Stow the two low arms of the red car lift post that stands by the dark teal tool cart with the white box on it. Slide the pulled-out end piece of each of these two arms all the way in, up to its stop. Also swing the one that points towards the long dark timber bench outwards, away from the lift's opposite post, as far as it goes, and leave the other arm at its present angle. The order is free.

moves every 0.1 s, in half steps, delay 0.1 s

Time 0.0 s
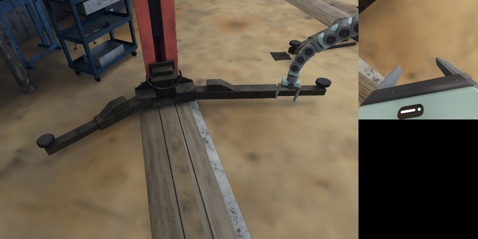C543 R672769581495600497596503471110e701648567

hold
B504501504
B513505513
B525510526
B536514538
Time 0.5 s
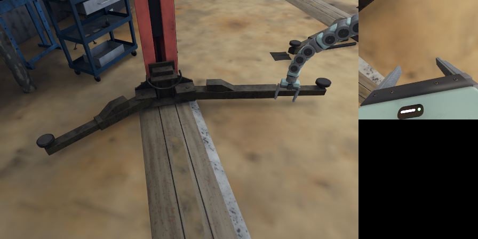C543 R669769581495600497596504473110e699649568

B546518547
B552521554
B555523558
B556524558
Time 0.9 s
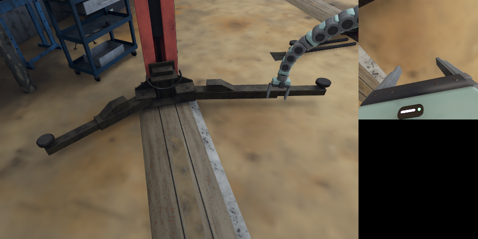C543 R655769587496600496599504488110e688648576

B554523556
B548520551
B541516543
B531512532
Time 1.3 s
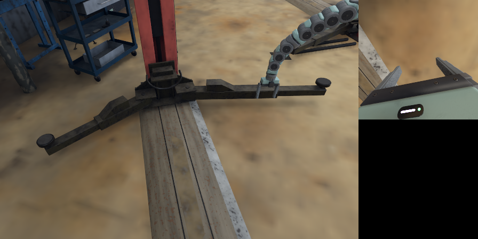C543 R638768589497600496600504505110e672649584

B519508520
B507503508
hold
hold
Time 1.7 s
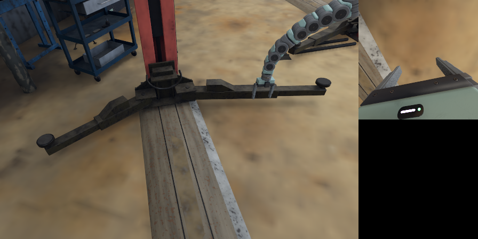C543 R633768589497600495599504510110e666649587

hold
hold
hold
hold
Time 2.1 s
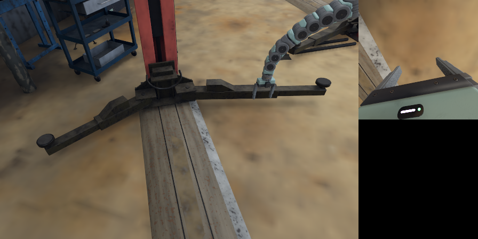C543 R633768589497600495599504510110e666648587

hold
hold
Re498498512
hold
Re500498514
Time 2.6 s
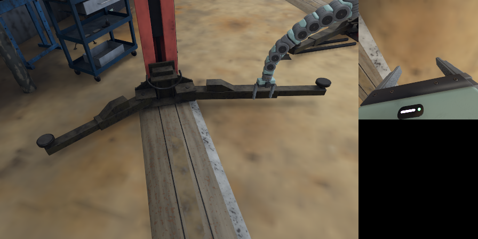C543 R633769589497600495599504510110e666648588

hold
Re504502514
hold
Re508504515
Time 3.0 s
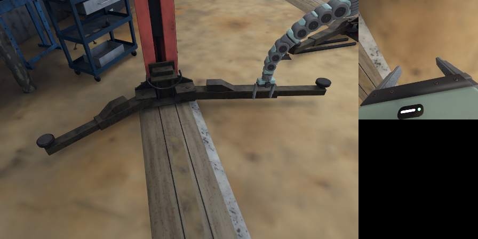C543 R633768589497600496599504510110e666648590

hold
Re510506513
hold
Re513510510
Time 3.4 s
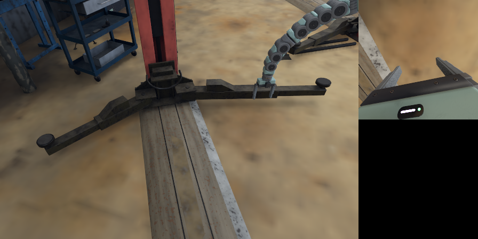C543 R633769589497600496599503510110e667649592

Re518514512
Re517514510
Re517514508
Re519516506
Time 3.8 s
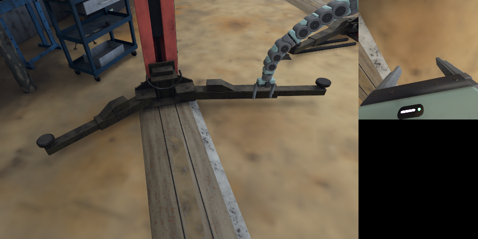C543 R634769589497600496599503510110e671652594

Re523520503
Re524524499
Re526526495
Re525528491
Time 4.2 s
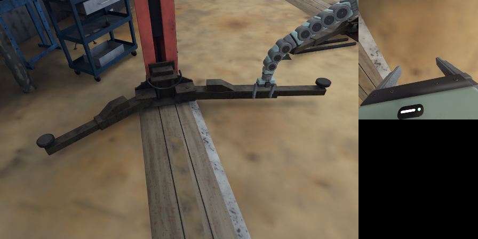C543 R633768589497600495599504510110e675656595

Re524528487
Re522526483
Re518524482
Re514522482
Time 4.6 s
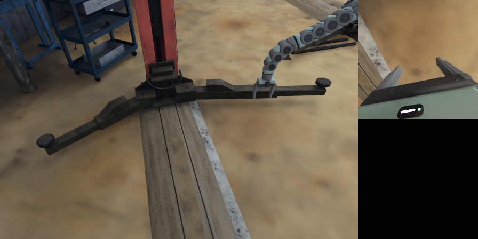C543 R633768589497600495599503510110e680661592

hold
R507500505502500500460
R530500516502500500460
R560502527504502499460
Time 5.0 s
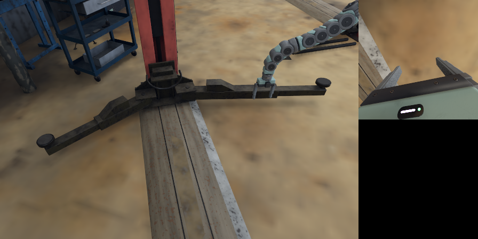C543 R634768590497600496599503510110e683665590

R588504539506502497500
R597502548508502497460
R597502552508502497460
R599504552508502497460e576528476
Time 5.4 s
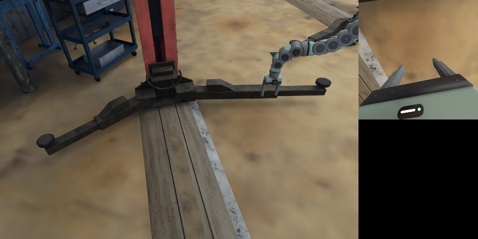C543 R650768597498600499600502509085e701676583

R599502552507504495460e570520479
R599502550507504495460
R599502552508502497460
R599502552508502497460
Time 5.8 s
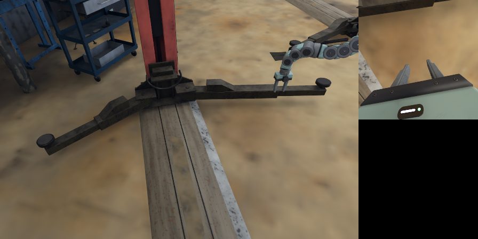C543 R671768608500600503600500507049e718681578

R601504551507502495460
R597502550507502495500
R597502550508502497500
R599502552508502497500
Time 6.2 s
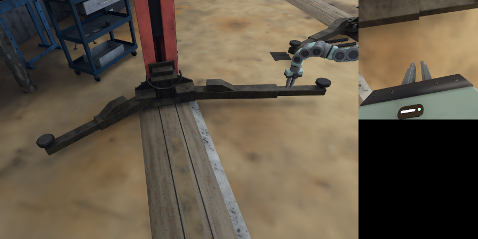C543 R693769618502600508600498505013e734685578

R599502550506504497500
R597502550506502497500
R597502550508502497500
R599500550508502497500
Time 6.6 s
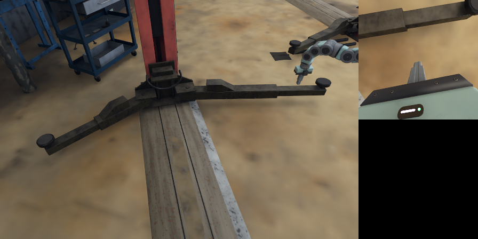C543 R714769629503599512600496503000e749687580

R597502550507502495500
R597502550507504495500e564502514
R597500550508504497500
R599500550508502497500
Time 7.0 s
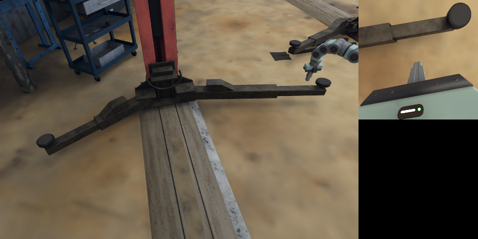C543 R735769639506598517600494501000e763688582

R597500550506502497500
R597500550508502497500
R597500552508502497500
R599502548508502497500
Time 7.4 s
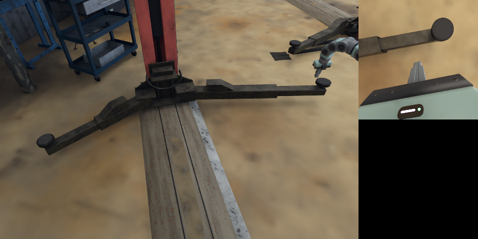C543 R757769650508597522600492499000e775688585

R599502550508502499500
R597500548508502497500
R595500548508504497500
R587500549508504499500
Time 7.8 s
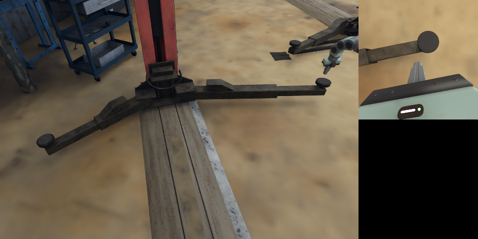C543 R779770660510596526600491497000e787686589

R584500542506502497500e547486522
R575500537508502497500e541488519
R565500534508502497500
R550500526506502497500
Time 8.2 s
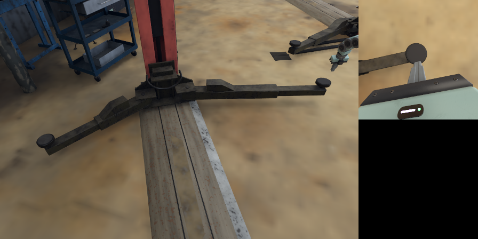C543 R797770670511594531599490495000e797683594

R524498515
hold
hold
hold
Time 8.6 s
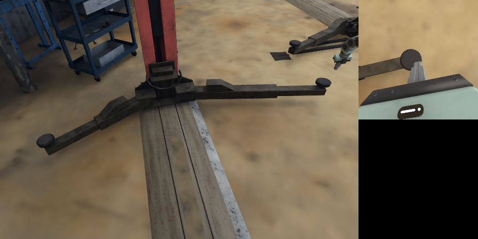C543 R804769673512594533599489494000e800683596

R502500500
hold
R500508498e502508498
R500524498e500524498
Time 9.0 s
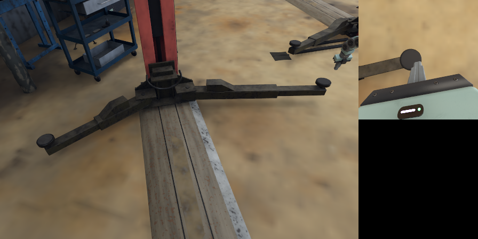C543 R804770673512594533599489494000e800683596

R500540500e500538498
R500548500e500546500
R500548500e500546498
R500540500e502542498
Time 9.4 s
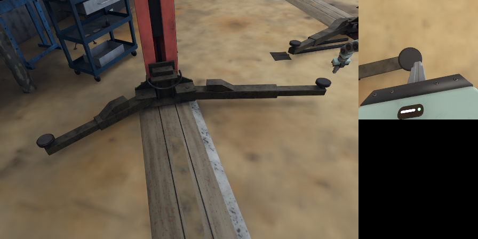C543 R804779673512594533599489494000e800690596

R500526500e502528498
hold
hold
hold
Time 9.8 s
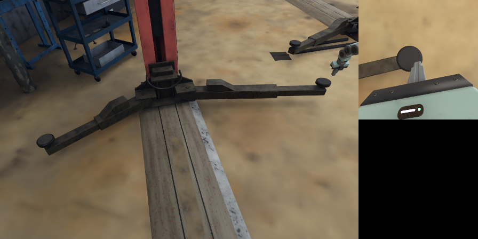C543 R804783673512594533599489494000e800696596

hold
R515516510502500500500
R535532520502500498500
R548544528501500496500
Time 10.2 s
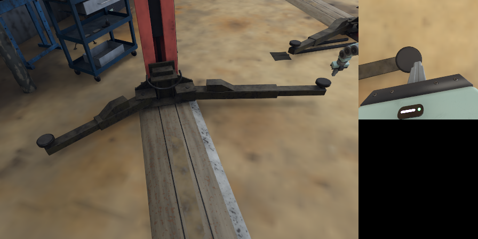C543 R806786674513593533599489493000e800697597

R551548534503500496500
R544552531505500495500
R537554521
R522552517503500496500
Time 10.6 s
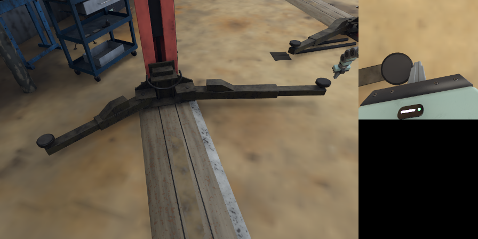C543 R817797680515592535599486493000e800700605

R510550515505500495500
R499546508
R492542503502500498500
R482532502
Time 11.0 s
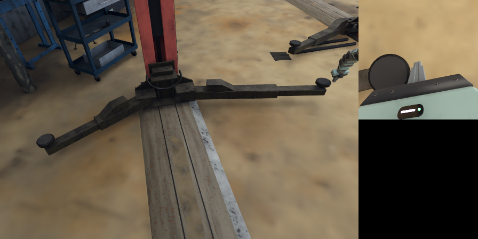C543 R818807682517591537599485493000e795703613

R472518506
R472510500500500502500
R471504498
R462504499501500504500
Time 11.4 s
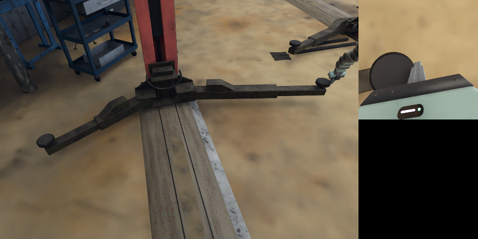C543 R815811683517591538599485493000e791705616

R446504501501498506500
R428502501501498508500
R411502501501498508500
R398502503501498510500
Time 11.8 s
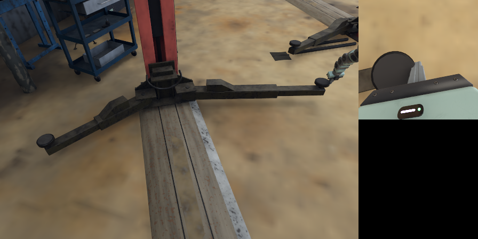C543 R810811683515591538599487493000e789706614

R394502504501496510500
R392502504501496510500
R392502504502496512500
R392502504502496512500
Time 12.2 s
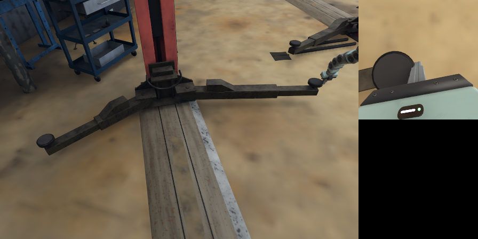C543 R796811683511592539599491493000e784707613

R392502504502496512500
R390500504502496512500
R390500504502496512500
R390500504502496512500
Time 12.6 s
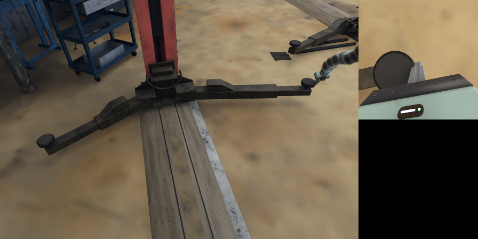C543 R781811684506592539600496495000e778708612

R390500504502498514500
R391500502502498514500
R391500502502496514500
R391500502500496514500
